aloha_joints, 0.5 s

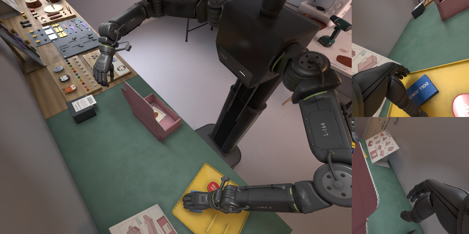R joints 72 62 -76 93 -82 44 157, 583 -251 1082, 12 12 -99, 69 70 17, 31, tips 12 17 105, 18 61 105, 4 60 105, -10 61 102, -23 63 91. L joints 68 65 -119 92 55 -5 20, 448 319 824, 0 -1 -100, -82 57 0, 81, tips 13 15 101, 18 -90 104, 3 -90 104, -10 -90 101, -24 -89 85. Torso joints 836. Base. Camera 610 366 1629, -30 -48 -83, -87 48 4
[1.179, 1.128, -2.081, 1.605, 0.968, -0.084, 0.358, 1.00, 0.013, 0.015, 0.101, 0.018, -0.090, 0.104, 0.003, -0.090, 0.104, -0.010, -0.090, 0.101, -0.024, -0.089, 0.085, 1.259, 1.084, -1.324, 1.619, -1.432, 0.766, 2.747, 0.38, 0.012, 0.017, 0.105, 0.018, 0.061, 0.105, 0.004, 0.060, 0.105, -0.010, 0.061, 0.102, -0.023, 0.063, 0.091, 0.836, 0.000, 0.000, 0.000]

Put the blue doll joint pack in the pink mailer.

[1.063, 1.076, -2.009, 1.510, 0.932, -0.043, 0.369, 0.91, 0.013, 0.008, 0.103, 0.018, -0.079, 0.105, 0.003, -0.080, 0.105, -0.010, -0.081, 0.102, -0.023, -0.082, 0.089, 1.259, 1.085, -1.324, 1.620, -1.432, 0.765, 2.747, 0.39, 0.012, 0.017, 0.105, 0.018, 0.061, 0.105, 0.004, 0.060, 0.104, -0.010, 0.061, 0.102, -0.023, 0.064, 0.091, 0.836, 0.000, 0.000, 0.000]
